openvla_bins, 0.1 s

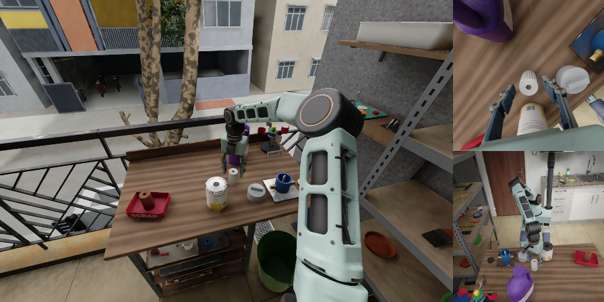R 30 92 812, -1 80 60, 93 22 -29, 68. Base. Camera 641, 0 -80 -60

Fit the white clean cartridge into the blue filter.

128 128 128 128 128 128 67 128 128 128
